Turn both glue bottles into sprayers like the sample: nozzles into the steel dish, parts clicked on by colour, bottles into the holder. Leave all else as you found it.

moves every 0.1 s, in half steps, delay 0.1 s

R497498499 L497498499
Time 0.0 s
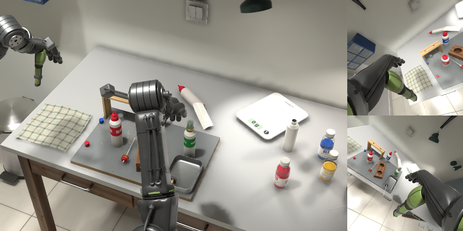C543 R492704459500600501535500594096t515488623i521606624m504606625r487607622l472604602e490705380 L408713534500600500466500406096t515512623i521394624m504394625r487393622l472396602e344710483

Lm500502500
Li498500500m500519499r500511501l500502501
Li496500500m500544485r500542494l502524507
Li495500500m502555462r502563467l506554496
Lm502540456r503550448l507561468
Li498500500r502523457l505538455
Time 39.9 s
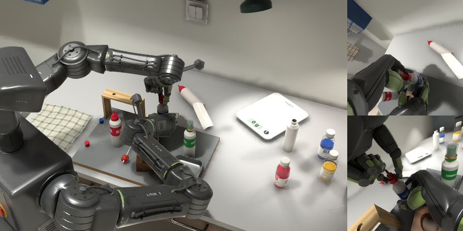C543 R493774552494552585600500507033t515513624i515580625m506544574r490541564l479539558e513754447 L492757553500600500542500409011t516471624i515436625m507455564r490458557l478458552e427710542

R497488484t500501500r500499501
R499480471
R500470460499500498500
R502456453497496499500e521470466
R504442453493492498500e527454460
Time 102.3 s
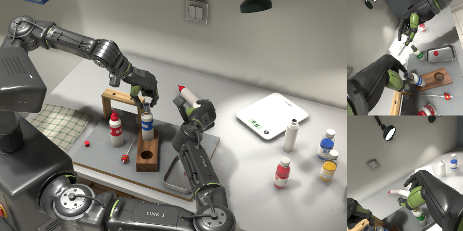C543 R515740525466544583590489543023t515520624i515574626m506544574r490540566l478539559e522722400 L480746533503600500401503486007t517468624i515436625m506455562r490457556l478458551e387702567

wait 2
L497504499t500485495
L497512499
L496520501
L496524501
L497522499
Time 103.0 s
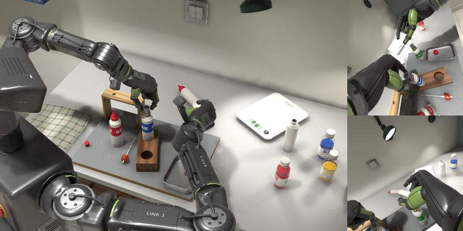C543 R515740525466544583590489543023t515520624i515574626m506544574r490540566l478539560e522722400 L480750533503600500401503486007t516468624i515436625m506455562r490457556l478458551e387704567

L497514499
L498506501
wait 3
Lt501493498i501508498
Lt499500500i500501500
Lt500502500i500498500
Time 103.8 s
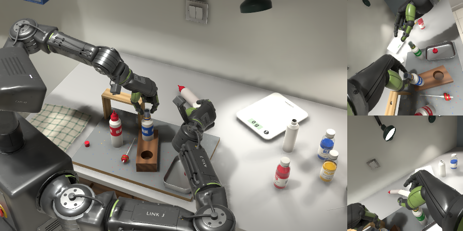C543 R515740525466544583590489543023t515520624i515574626m506544574r490540566l478539559e522722400 L480753533503600500401503486008t516469624i515436625m506455562r490457556l478458551e387706567

Lt500504500i500496500
Lt500507500i500494500m500501503r500501502l500501501
Lt500507500i500494500m500501507r500502504l501503503
Li500497500m500502507r500501503l500501504
Lm500500506r500501506l500501503
L496498499m500500505l501500505
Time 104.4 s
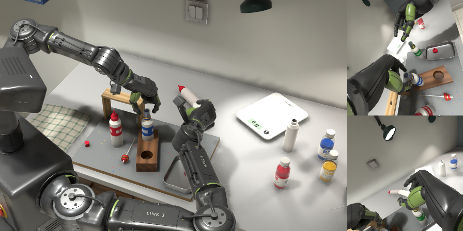C543 R515740525466544583590489543023t515520624i515574626m506544574r490540566l478539559e522722400 L480753533503600500401503486019t515477624i515429625m506457568r490459559l478460553e387706567

Lr500501505
L496498499r500500502l501500504
Lm500499501r500500502l500500502
R492494501497502499500 L496496499
R484486503493502498500 L496492499
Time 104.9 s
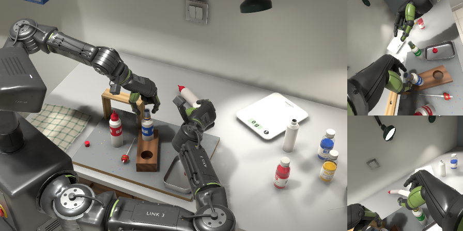C543 R515740525466544583590489543023t515520624i515574626m506544574r490540566l478539559e522722400 L479753533503600500401503486020t515477624i515429625m506457573r490460565l479461559e387706568

R471476507486504496500 L494482500m500500501
R453468511477506495500 L494470500497500499500
R439464513471508495500 L487454500493498498500t500510500i500491500
R429466514467508494500 L475440502488492495500e471478501
R425472515467510494500 L461434502481488493500
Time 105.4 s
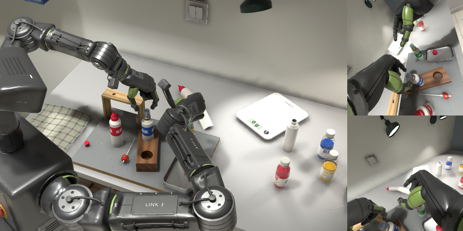C543 R508735526471556578591491540023t515520624i515574626m506544574r490540566l478539560e522713408 L478749533503600499401503486020t515478624i515428625m506456574r490460566l479461560e385704567

R421478517466510492500e476418589 L442434504474484489500
R422486518464510493500 L427448508469480489500
R422494518464510493500 L419470515469480487500
R421502517467508494500 L421502521469482487500
R423508516467508494500 L427534527467482489500
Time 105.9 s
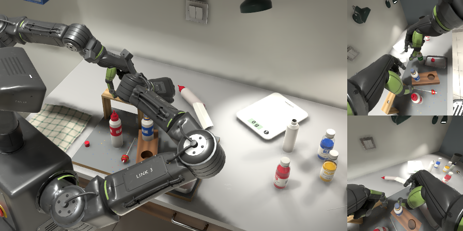C543 R486731529484582555595497532023t515520624i515574626m506544574r490540566l478539560e514692433 L462733534516596476406508468034t515487624i515420625m506456574r490460566l479461560e364705570

R428514517467510494500e437458593 L441560527467480489500
R430522516467510494500e433468593 L457578524469480489500
R433530513467508494500e432482589 L471588520469480489500
R437536512467508494500 L481592519469480489500
R443540512468508493500 L488590514469482489500
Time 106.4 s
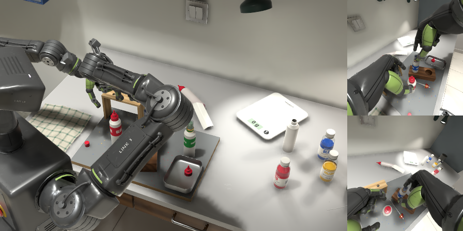C543 R466737533494596527597500524023t515520624i515574626m506544574r490540566l478539560e496683458 L448749540534582453414507449034t515487624i515420625m506456574r490460566l479461560e337721568

R449542512469508495500e443530579 L493584513471482488500
R461538508475508495500e459540568 L497570509478486490500
R474528504482506497500 L499546503486490494500
R485514500491502499500 L500524500493494498500
R495504497 L501508497
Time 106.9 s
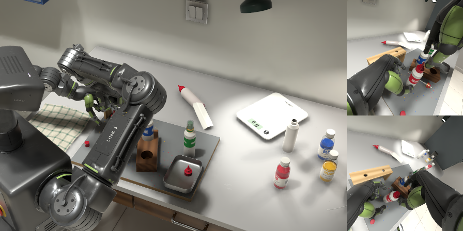C543 R454748535500600502599499517023t515520624i515574626m506544574r490540566l478539560e482689476 L447769543549565442423501436034t515487624i515420625m506456574r490460566l479461560e330730564

L501498497500500500500
R501498497500500500500
hold
hold
hold
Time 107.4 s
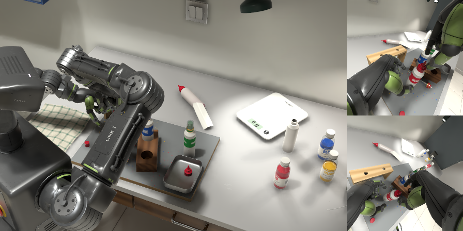C543 R453749535501600501599499517023t515520624i515574626m506544574r490540566l478539560e481689477 L447770543550564441423500436034t515487624i515420625m506456574r490460566l479461560e330731564

hold
R501498497 L503498495
R503498497 L505498494
hold
hold
hold
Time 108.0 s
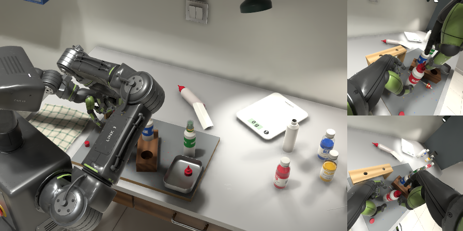C543 R454749535501600501599499517023t515520624i515574626m506544574r490540566l478539560e482689476 L447770543549564442423501436034t515487624i515420625m506456574r490460566l479461560e330731564

L502502493
L507508487
L511516482
L516520478t500494500i500505500
L516522476
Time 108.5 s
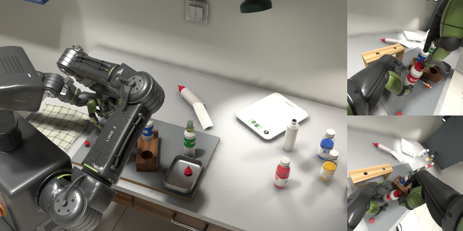C543 R454749535501600501599499517023t515520624i515574626m506544574r490540566l478539560e482689476 L449773540549564441423500436034t515487624i515420625m506456574r490460566l479461560e332732565

L516520476e521514508
L511514482t500496500i500504500e516510505
R499498496 L508508487i500504500e509510503
Lt500497500e504504501
Lt500497500i500504500
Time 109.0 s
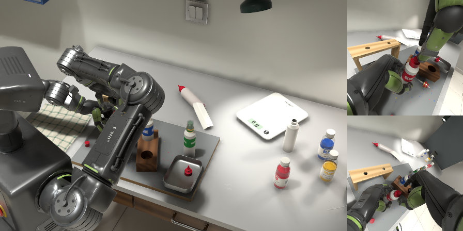C543 R454749534501600501599499517023t515520624i515574626m506544574r490540566l478539560e482690476 L453778536549564441423500436023t515480624i515427625m506456574r490460566l479461560e337736567

L501498497t500497500
Lt500497500i500504500
Lt500495499i501505499m500500499r500500499
Lt500487497i501512497m500500497r500500497l500500497
Lt501481495i502518495
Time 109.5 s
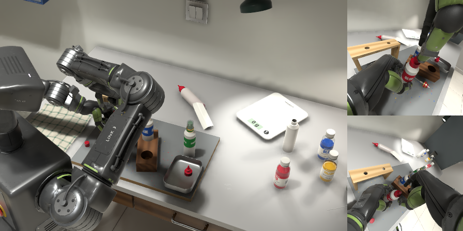C543 R454749534501600501599499517023t515520624i515574626m506544574r490540566l478539560e482689476 L453778536550564442423500436020t515478624i516430625m506456574r490460566l479461559e338736567

R501504497 Lm500500497r500500497l501500497
R501512497 Lt502481495i503519495m500500497r500500497l501499498
R501524497501500502500 Lm500500497l501499498
R499532498t500504500i500494500e509528510 Lm500500497r500500497l500500498
R502532499e510532512 Lm500500497l500500498
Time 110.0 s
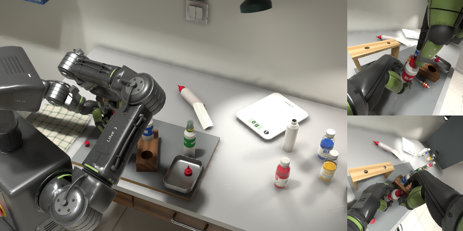C543 R454753535500600501599500517023t515520624i515573626m506544574r490540566l478539560e482691477 L453778536549564442423500436018t515477624i516430625m507456569r490460561l479460555e338736567

R499528498t500504500i500494500e509532510 Lm500500497r500499497l500500498
R499520496t500504500i500494500e509530508
R499510496i500494500e506524506 Lm500500497r500499498l500499498
R501502497502500499500t499503500i500494500
Rt500504500i500499499 Lm500499498r499499498
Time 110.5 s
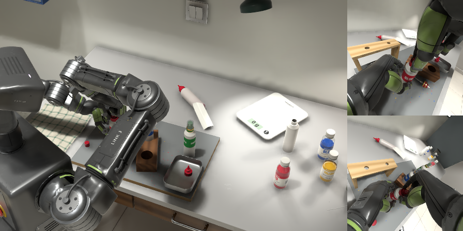C543 R454759535500600501599500517013t515526624i515564626m506544574r490540566l478539560e485699480 L453778536549564442423501436018t515477624i516431625m507456564r490459557l479459552e338736567

Rt500502500i501495499
Rt501510497i502487496m500500498r500500498l501500498
R499500498500494500500t501517495i503479493m500500497r500500497
R499498498500484500500t502521494i503478492m500500497r500500497l501500497
R499498498500470500500t502521494m500500497r500500497
R499498498500454500500t502521493i504479492m500500497r500500497l500500498
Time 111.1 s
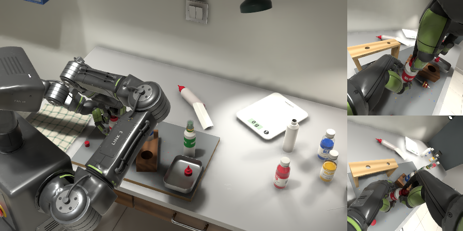C543 R454759535500600501597500523010t515528624i515561625m506544572r490540564l479539557e486699479 L453778536550564442423501436019t515477624i516431625m507455563r490458556l478459551e338736567

R499498498503436501500m500500497r500500497l500500498
R499498498503422501500t499520493m500500497r500500497l500500498
R499498496500410500500e558508446
R499498496500404500500t495519494m500500497r500501497l500501498
R499498496502402499500
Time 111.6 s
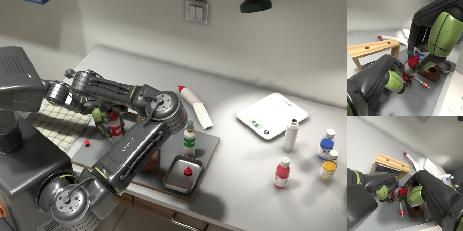C543 R454759535500600501565500576009t519529624i516562626m507544567r491540560l479539554e498700469 L453778536550564442424501436019t516477624i516431625m507455563r490458556l478459551e337736567

R499498498503402501500t499520494m500500497l500501498e553532441
R499498498501408502500t502520494r499501498
R499498498500414500500
R499498498502416499500t504520494m500501499r499501499l500501499
R499498498503416501500
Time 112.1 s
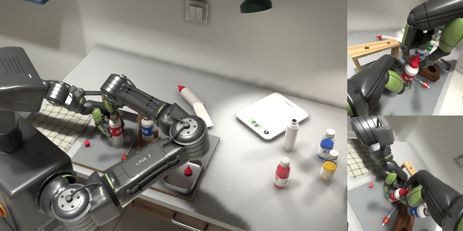C543 R453759535499600500490500600009t513528624i517562626m507544564r490541557l478541552e511709456 L453778536550564442423501436019t516477624i516431625m507455563r490458556l478459551e337736567

R499498498503416501500r500502499e506564511
R499498496502412499500e494570527
R499500496502408499500
R499498496502408499500
R499498496502418499500e467514548
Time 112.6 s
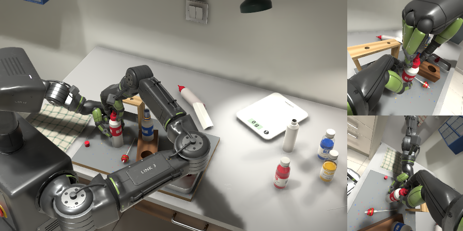C543 R453759535499600500421500561010t515528624i517562626m507545563r490543556l478542551e511724460 L453778536550564442423501436019t516477624i516431625m507455563r490458556l478459551e337736567

R499498496502440499500t503521494
R501498496502464499500
R501500496500484500500 Lt502481495i501518495r500499500l500499499
hold
hold
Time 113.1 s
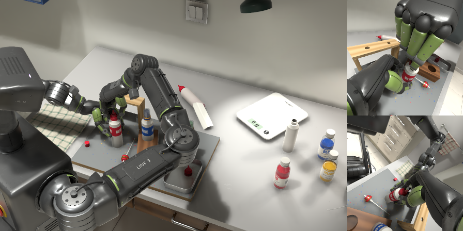C543 R453759534499600500400499509010t516528624i517562626m507545563r490543556l478542551e505727468 L453778536550564442423500436019t516477624i516431625m507455563r490458556l478458551e337736567

R501498497t503519494i502481493
R503498497t501509498i500491498
R503498497502508499500t500499500i500501500
R501498497501522497500t500497500i500502500
R501498496499548498500t500495500i501504500e525484465
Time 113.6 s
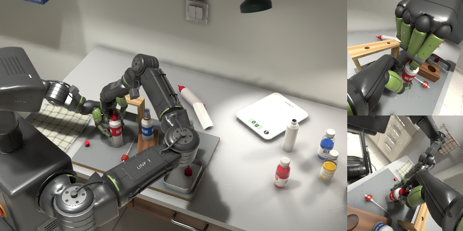C543 R454759534499600500400499510011t516528624i516563626m507545563r490543556l478542551e506727468 L453778536550564442423501436019t516477624i515431625m507455563r490457556l478458551e337736567

R501498496499572498500t500494500i500508500m500499504r500499502l500499501
R501498497500582500500t500496500i499507499m500498507r500498506l501498505
R500496500501586502500t500499500m500498507r500499505l500499504e522446455
R499498498501584502500i499501500m500500506r500499503l500499503
R499498498500582500500t500501500i499500500m500501504r500498504l501498503
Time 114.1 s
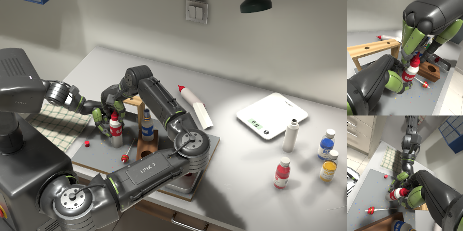C543 R454759534501600500422501562021t515521624i516571625m507543568r490541559l478540554e513718457 L453778536550564442423501436019t516477624i514431625m507455563r490457556l478458551e337736567

R499500498500582500500m500501503
R499496498500584500500r500499503l501499502e487470511
R499498498501586502500r500500502l500500501
R500498500501594502500l500501501
R500496500500600500500m499500501r500501501
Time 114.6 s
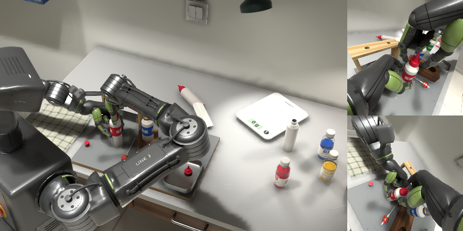C543 R454759535500600500498500600020t515522624i515571625m507544573r490539565l479538558e510707457 L453778536550564441423501436019t516477624i515431625m507455563r490457556l478458551e337736567

R499498498499604498500r500501501l500501501 Lt500481495
R499498498499606498500t500501500e428472571
R501498497500604500500t500505500i500496500
R501498497500600500500
R499498496500580500500t500504500i500496500e444500547
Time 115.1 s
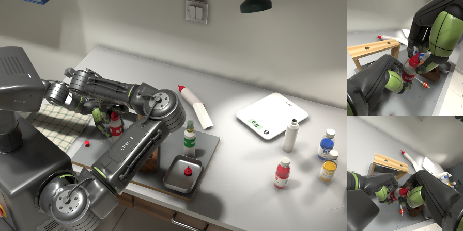C543 R454759535500600501581499559018t515524624i515571625m506544574r490540566l478539559e494700473 L453778536550564442423501436019t516477624i514431625m507455563r490457556l478458551e338736567

R499498496499556498500t500504500i500496500
R501498496497532499500t500504500i500496500
R499500496498512501500t500504500i500496500
R499500496500492500500t500503499i500497499
R499498498500476500500t501509497i501491497m500500498r500500498l501500498
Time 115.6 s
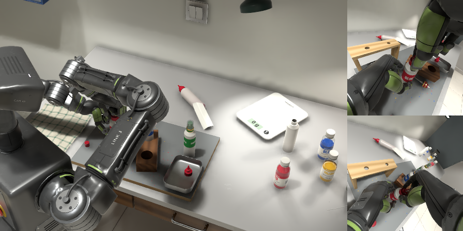C543 R454759535501600501599499517011t515528625i516566626m506544574r490540566l478539559e485700480 L453778536550564441423500436019t516477624i514431625m507455563r490457556l478458551e338736567

R501498497501454502500t501515495i502485495m501500497r500500497
R501498497501428502500t501516495i502484495l501500497
R501496497500410500500t501513496i502487496m500500497r500500497e557498448
R499496498500402500500t500511497i501489497m500500497r500500497l501500498 Lt499481495i503518495
R499496496500400500500t500512496i502487496m500500497r500500497l500500498
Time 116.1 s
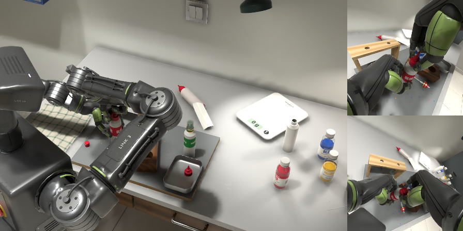C543 R454759535501600500577499564009t516530624i515565625m507544571r490540563l479539556e495700472 L453778536550564442423500436019t516477624i514431625m507455563r490457556l478458551e338736567

R499498496501398502500t500514496i502485496m500500497r500500497l500500498e563528434
R499496498501402502500t501515495i503484495m500500497l500500498
R499496498503408501500m500500497r500501497l500501498e539530452
R499498498503412501500m500500497l500501498e528526464
R501496497501416502500
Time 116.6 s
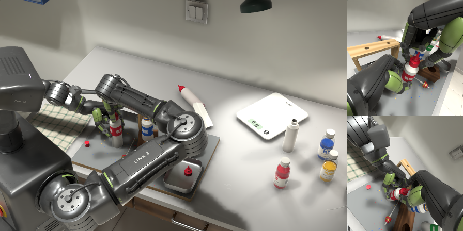C543 R454759535501600500495500600009t516530624i516565625m507544566r490540559l479540553e510707457 L453778536550564442423500436019t515477624i515431625m507455563r490457556l478458551e337736567

R501496497500418500500m500501498r499501498l500501499
R499496498500416500500e505580517
R499496496500412500500
R501498496500410500500t500510497i501490497m500500499r500502499l500501499
R500498494502410499500t500512497i501488497
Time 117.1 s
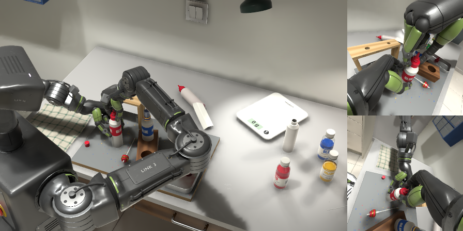C543 R454759535501600499424501565009t516530624i516564625m507545563r490542556l478541551e512722458 L453778536550564442423500436019t515477624i515431625m507455563r490457556l478458551e337736567

R498496494502422499500t500507498i500493498e469514548 Le500502500
R499496496500444500500t500506499i500494499
R501496497500466500500
Rm500500501r500500501l501500501
Ri501493498
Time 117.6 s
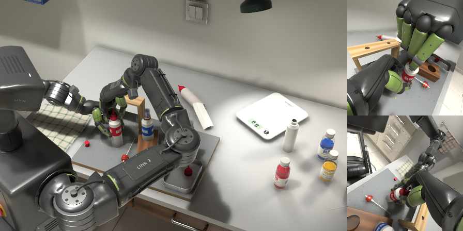C543 R454758534500600500400500510011t515529624i515565625m507545562r490543556l478542551e505727468 L453778536550564442423501436019t515477624i515431625m507455563r490457556l478458551e337736567

hold
Rt500508498i501492498
Rt500504499i501496499
Rt500501500i500500501
R501498497500504500500t500498500i500502500
R501498497500514500500t500496500i500504500
R499498498500534500500t500494500i500505500m500500502r500499502l500499501
